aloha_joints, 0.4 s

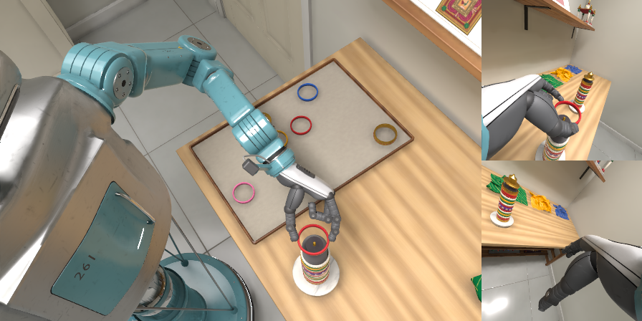R joints 42 48 -26 103 49 -81 20, 526 -316 306, 0 0 -100, 99 15 0, 96, tips 15 -12 123, 21 106 124, 4 106 125. L joints 0 47 -15 130 30 -45 83, 433 180 273, 27 -75 -60, -94 -34 0, 36, tips 16 -11 124, 15 -80 126, 7 -45 65. Torso joints 437. Base. Camera 536 -84 1119, -31 38 -87, 91 38 -15
[0.000, 0.826, -0.270, 2.276, 0.531, -0.792, 1.449, 0.38, 0.016, -0.011, 0.124, 0.015, -0.080, 0.126, 0.007, -0.045, 0.065, 0.740, 0.833, -0.452, 1.805, 0.847, -1.418, 0.343, 1.00, 0.015, -0.012, 0.123, 0.021, 0.106, 0.124, 0.004, 0.106, 0.125, 0.437, 0.000, 0.000, 0.000]

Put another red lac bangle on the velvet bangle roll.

[-0.014, 0.814, -0.283, 2.239, 0.520, -0.751, 1.428, 0.22, 0.016, -0.017, 0.124, 0.016, -0.073, 0.125, 0.007, -0.045, 0.065, 0.740, 0.834, -0.452, 1.805, 0.847, -1.418, 0.343, 1.00, 0.015, -0.012, 0.123, 0.021, 0.106, 0.124, 0.004, 0.106, 0.125, 0.437, 0.000, 0.000, 0.000]
